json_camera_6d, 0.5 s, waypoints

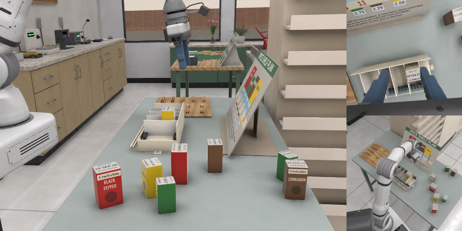R 35 -162 1020, 18 94 28, -24 32 -92, 50. Base. Camera 418, -2 -95 -30
{"arm": {"position": [0.035, -0.162, 1.020], "rotation": [0.955, -0.092, -0.283, -0.241, 0.322, -0.916], "gripper": 0.050}, "base": [0.000, 0.000, 0.000]}

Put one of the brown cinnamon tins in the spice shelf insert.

{"arm": {"position": [0.145, -0.063, 0.894], "rotation": [0.939, -0.226, -0.261, -0.182, 0.319, -0.930], "gripper": 0.051}, "base": [0.000, 0.000, 0.000]}
